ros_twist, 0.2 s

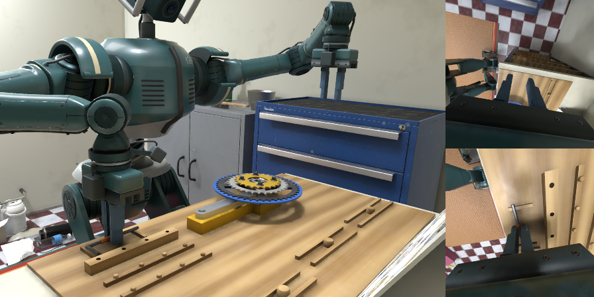R 346 -319 20, 0 0 -100, 100 3 0, 7. L 409 321 235, 0 0 -100, 100 -4 0, 30. Base. Camera 875 -647 321, -64 73 -23, 75 67 4

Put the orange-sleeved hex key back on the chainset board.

right_twist: {linear: {x: 0.000, y: 0.000, z: 0.000}, angular: {x: 0.00, y: 0.00, z: 0.00}}
right_gripper: {position: 0.026}
left_twist: {linear: {x: 0.000, y: 0.000, z: 0.000}, angular: {x: 0.00, y: 0.00, z: 0.00}}
left_gripper: {position: 0.030}
cmd_vel: {linear: {x: 0.000, y: 0.000}, angular: {z: 0.00}}
